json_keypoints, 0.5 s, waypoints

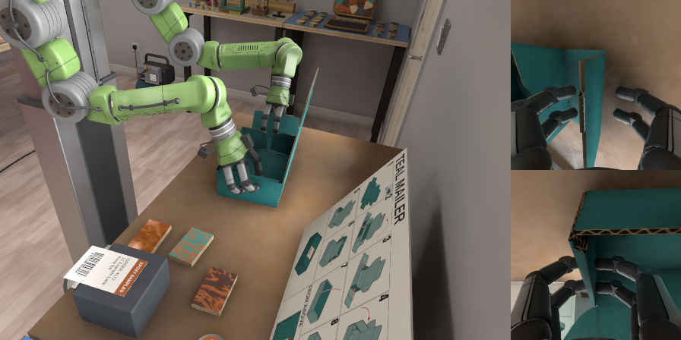R 502 -119 44, 49 3 -87, -8 100 -1, 4, tips 20 -15 132, 18 5 128, -18 5 127, -18 -15 134. L 459 177 24, 3 -46 -89, -8 88 -46, 52, tips 18 34 134, 18 -34 134, -18 -34 134, -18 34 133. Base. Camera 709 -793 593, -24 78 -58, 94 33 6
{"right": {"points": [443.9, -122.6, 148.6, 503.1, -130.7, 43.8, 501.2, -107.0, 43.6], "thumb": [19.7, -14.8, 132.3], "index": [18.4, 5.0, 128.1], "middle": [-18.4, 5.0, 126.8], "ring": [-18.4, -15.0, 133.6]}, "left": {"points": [455.5, 232.9, 130.5, 456.3, 209.3, 7.4, 461.8, 145.6, 40.8], "thumb": [18.4, 33.8, 134.2], "index": [18.4, -34.4, 133.5], "middle": [-18.4, -34.2, 133.7], "ring": [-18.4, 34.3, 133.5]}, "base": [0.0, 0.0, 0.000]}

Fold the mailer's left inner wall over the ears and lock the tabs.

{"right": {"points": [444.5, -123.0, 147.3, 503.3, -128.4, 42.4, 501.7, -108.5, 42.3], "thumb": [19.3, 3.5, 122.8], "index": [16.4, -19.0, 100.2], "middle": [-20.4, -19.9, 95.8], "ring": [-21.4, 12.2, 119.5]}, "left": {"points": [458.5, 191.3, 144.3, 459.5, 173.7, 20.2, 465.1, 107.9, 50.9], "thumb": [18.3, 33.9, 133.4], "index": [18.4, -34.6, 133.6], "middle": [-18.4, -34.4, 133.8], "ring": [-18.4, 33.8, 134.3]}, "base": [-0.1, 0.1, 0.000]}
